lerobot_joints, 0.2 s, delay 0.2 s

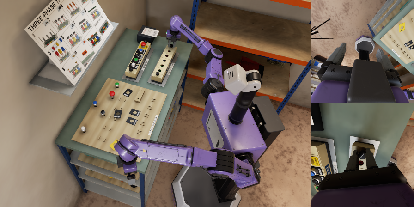R joints 111 118 91 68 -67 -121 -90, 158 -811 89, 5 -10 -99, -98 18 -7, 24. L joints 148 5 24 61 20 -111 54, 563 161 320, 0 0 -100, 0 -100 0, 94. Torso joints 727. Base. Camera 569 611 1397, -13 -58 -81, -98 18 3
{"right_j1.pos": 110.8, "right_j2.pos": 117.9, "right_j3.pos": 90.7, "right_j4.pos": 68.3, "right_j5.pos": -66.6, "right_j6.pos": -120.8, "right_j7.pos": -90.1, "right_grip.pos": 25, "left_j1.pos": 148.5, "left_j2.pos": 4.8, "left_j3.pos": 24.1, "left_j4.pos": 61.2, "left_j5.pos": 19.7, "left_j6.pos": -110.7, "left_j7.pos": 54.3, "left_grip.pos": 100, "t1.pos": 726.6, "forward.pos": 0.0, "left.pos": 0.0, "turn_left.pos": 0.0}

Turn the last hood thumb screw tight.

{"right_j1.pos": 98.7, "right_j2.pos": 114.2, "right_j3.pos": 93.2, "right_j4.pos": 65.6, "right_j5.pos": -63.3, "right_j6.pos": -120.2, "right_j7.pos": -25.6, "right_grip.pos": 16, "left_j1.pos": 148.2, "left_j2.pos": 4.7, "left_j3.pos": 24.1, "left_j4.pos": 60.8, "left_j5.pos": 19.8, "left_j6.pos": -111.0, "left_j7.pos": 54.5, "left_grip.pos": 100, "t1.pos": 726.3, "forward.pos": 0.0, "left.pos": 0.0, "turn_left.pos": 0.0}
